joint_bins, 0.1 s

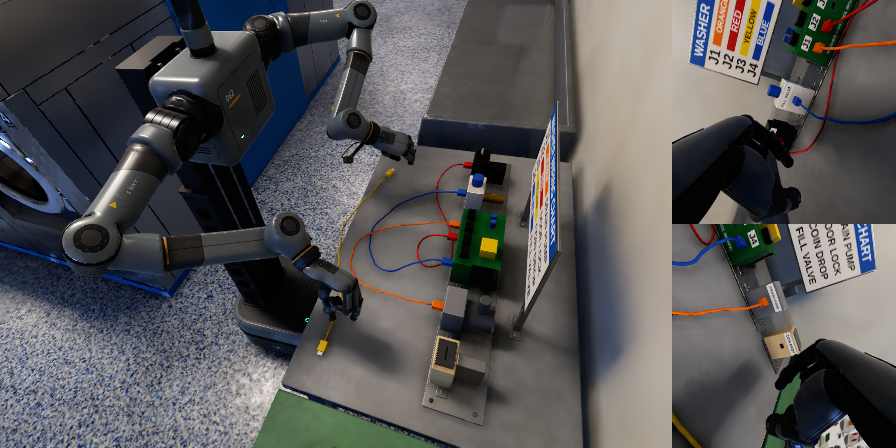R joints -11 86 -26 129 1 -61 59, 481 -412 107, 15 -53 -83, 99 7 14, 17, tips 17 23 124, 26 69 125, 6 44 75, -13 40 67. L joints 76 54 -106 127 18 -92 89, 512 131 104, 20 50 -84, -98 15 -14, 13, tips 17 -26 123, 25 -67 125, 6 -44 75, -13 -40 66. Torso joints 741. Camera 674 -764 844, -29 61 -74, 95 30 -13

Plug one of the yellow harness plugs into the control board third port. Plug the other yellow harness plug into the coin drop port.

125 125 128 129 127 116 135 44 128 128 128 128 128 128 128 128 128 128 128 128 123 130 129 131 132 118 136 34 128 128 128 128 128 128 128 128 128 128 128 128 128
